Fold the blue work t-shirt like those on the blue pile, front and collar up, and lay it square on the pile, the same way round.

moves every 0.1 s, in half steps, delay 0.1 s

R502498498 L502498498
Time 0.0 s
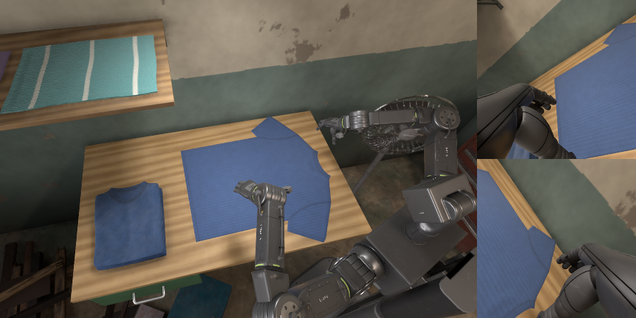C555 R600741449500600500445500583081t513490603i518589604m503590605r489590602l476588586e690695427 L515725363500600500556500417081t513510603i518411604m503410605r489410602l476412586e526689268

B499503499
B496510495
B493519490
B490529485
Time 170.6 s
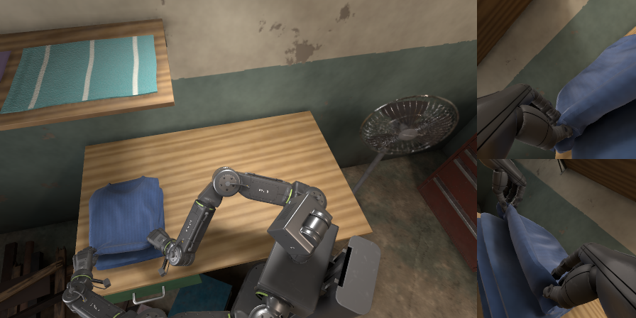C555 R422777342466591526428458555002t515531605i518548607m501542607r489539603l477540592e494711371 L369777329486587548525550417000t519469604i517455606m507458606r489462602l477460592e445732262

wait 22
R504500498498500500500 L506498496
R504502496498498498500 L506502494498502500500
R504506492496498498500 L507506490
R507508490496498496500e498516506 L507508488496502500500
R507510488496496496500e496522508 L507510486
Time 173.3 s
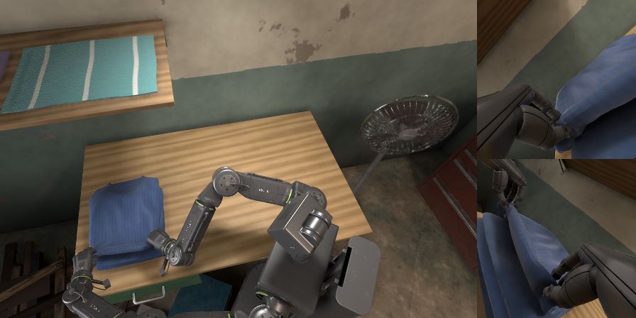C555 R422778341467591524427459554002t515531605i518548607m501542607r489539603l477540592e494712371 L369778328486587548525550417000t519469604i517455606m507458606r489462602l477460592e445732262

R507512488494496494500e495524510 L507510484496502500500
R507514486494496494500e496524508 L507512484496502500500
R507514486494496494500e496522506 L507514484494502498500
R507514486494496494500e496520504 L507514484494502498500t498469484
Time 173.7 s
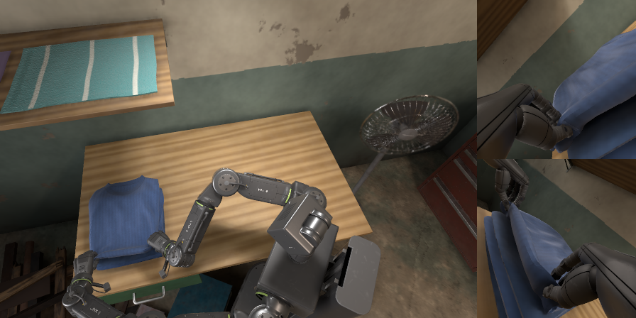C555 R423780338470593521424463554001t515531605i518548607m501542607r489539603l477540592e493715373 L370780326487588546524548416000t519469604i517455606m507458606r489462602l477460592e445733261

R505512486494496494500e496522504 L507512484494502498500
R505512486e496520500 L507510486
R505512488496498496500e496520500 L507510488496502500500
R505510488496498496500e498516502 L507508490496502500500
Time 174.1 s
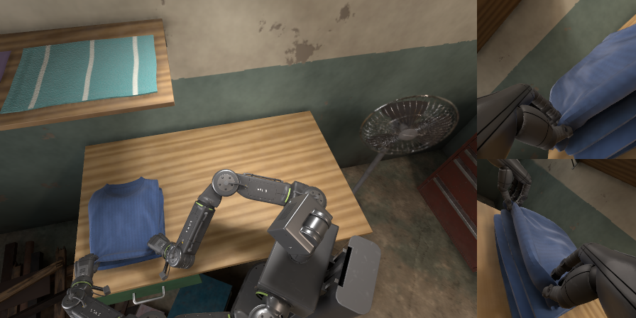C555 R423782336472594519423466554002t515531605i517548607m501542607r489538602l477540592e493718373 L370782324488589544524545414001t519470605i517455606m507458606r489462602l477460592e446733260

R505510490496498496500e498514502 L506508492
Re498512502 L504506494e500512500
hold
hold
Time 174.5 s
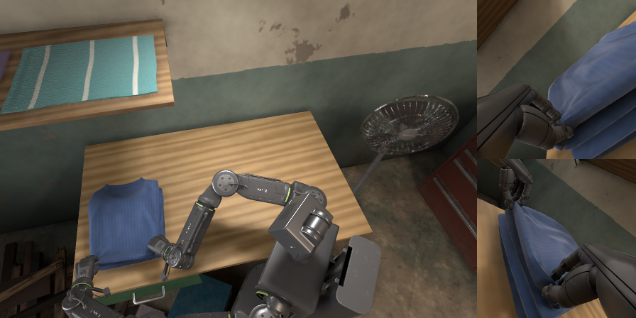C555 R424783335473595518422468553002t516531605i517548607m501542607r489538602l477540592e493719373 L370783323488590543523545413001t519470605i517455606m507458606r489462602l477460592e446734260

hold
L502504498498500498500
hold
hold
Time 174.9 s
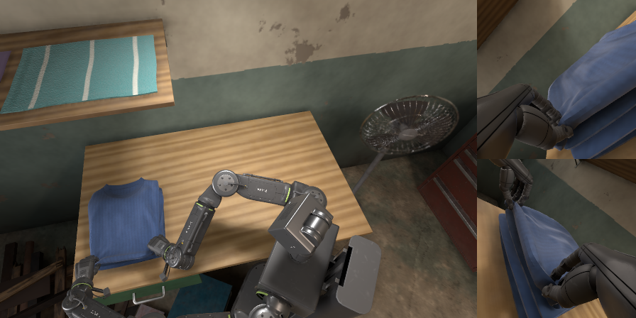C555 R424783335473595517422468553002t516531605i517548607m501542607r489538602l477540592e493719373 L370783323488590543523544413001t519470605i517455606m507458606r489462602l477460592e446734260

hold
L504504496
hold
hold
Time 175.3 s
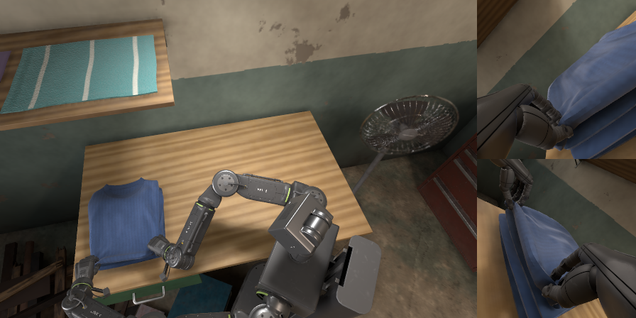C555 R424783335473595517422468553002t516531605i517548607m501542607r489538602l477540592e493719373 L371783322489590543523544413001t519470605i517455606m507458606r489462602l477460592e446734260

hold
hold
R502502496498500496500t500527487i499482493m503490495r500502500l499502500 L502500498498500500500t497472487i500514494m497509495r500497500l499498500
R502500496t498510495i500497497m501503498r499512502l497512502 L502496498t495490495i501500498m497497498r499488502l497489501
R502496496496500494500t496488500i500511499m501519499r498524501l498522501 L502492498496500500500t494511500i500484500m498478501r498476501l498479501
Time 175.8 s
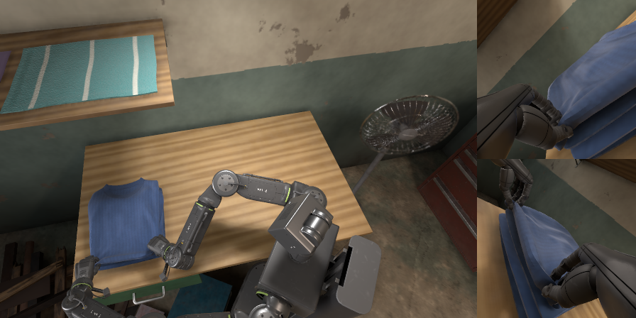C555 R424783335474595517421469553002t516531605i517548607m502543607r489540602l477541592e493719373 L370783322488590542523544413001t519470605i518454606m503458606r489460602l476459592e446734260

R502494498t496479500i500518499m500525500r500527501l500522500 L504490498494500498500t494520500i499481500m501477500r500473500l501475499
R502492500496500496500t496478500i500518499m502520499r501518499 Lt495522500i499481499m501481499r501482499
R504492502t499487500r502507498l501507499 L506490502496500498500t498513500i500490499r501493498l502491499
R504494502498500498500t500496500i500503500m501502499r501502498l502506499 L506492502496498500500t499504500i500497500r501498499l501496500
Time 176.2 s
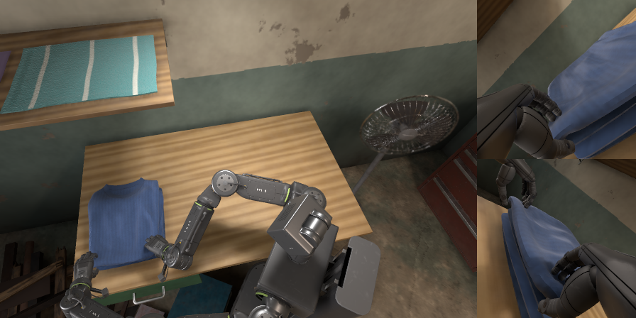C555 R424782334477596516421472554043t512512604i517567605m503567606r489567603l476565593e493719373 L370782322489591540524542412042t513488604i517433605m504434605r489433603l476433592e446732260

R504496502498500498500l501504499 L504494500496498500500t500499500m499499500l501498500
R502498500498500496500t500501500r500501500 L504496500494498500500
R502498500t500501500 L504496500
R502496500498500496500 L506494502494498498500m500501500
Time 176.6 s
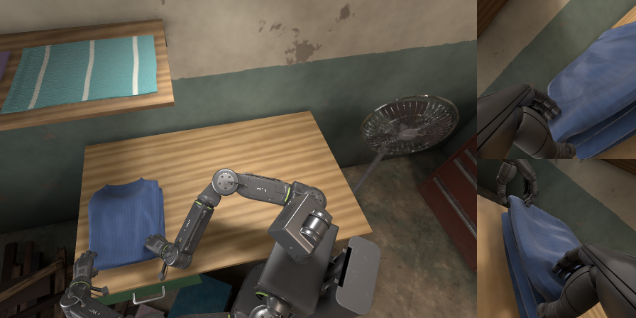C555 R424782334479597515420474554045t512510605i517568606m503568605r490568602l477569592e493718374 L370782322490592537525539411044t512489604i517432606m503432605r490432602l477430592e446731260

R504496500498498496500e500510506 L506494500494498498500e498500504
R504494500496498496500e499512510 L506492500492498498500e500500506
R502494500494498494500e499514512 L504492500490498497500e501500510
R502494500494498494500 L504492500490498497500e499498510
